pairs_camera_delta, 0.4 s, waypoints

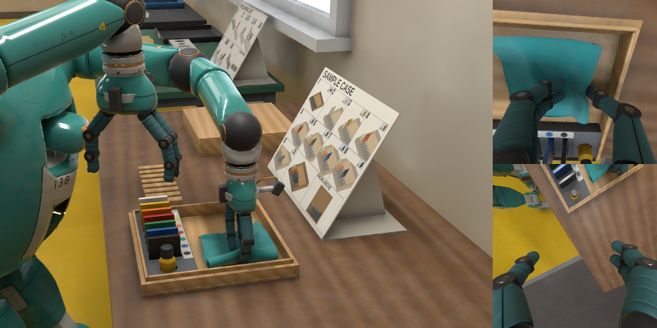R -174 4 988, 1 93 37, 97 7 -21, 109, tips 0 -64 145, 12 63 147, -12 63 146. L -10 160 1237, 0 93 36, 24 35 -90, 30, tips 0 24 145, 12 -23 147, -12 -23 147. Base. Camera 638, 0 -93 -36

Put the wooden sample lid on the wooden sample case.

R: position x=+0 y=-1 z=+0 rotation rx=+0.5 ry=+0.0 rz=+0.2 grip=+1 thumb thumb_x=+0 thumb_y=+0 thumb_z=+0 index index_x=+0 index_y=+0 index_z=+0 middle middle_x=+0 middle_y=+0 middle_z=+1 | L: position x=+0 y=-23 z=-9 rotation rx=+0.0 ry=+0.3 rz=+0.2 grip=+3 thumb thumb_x=+0 thumb_y=+1 thumb_z=+0 index index_x=+0 index_y=-2 index_z=+0 middle middle_x=+0 middle_y=-2 middle_z=+0 | base forward=+0 left=+0 turn_left=+0.0
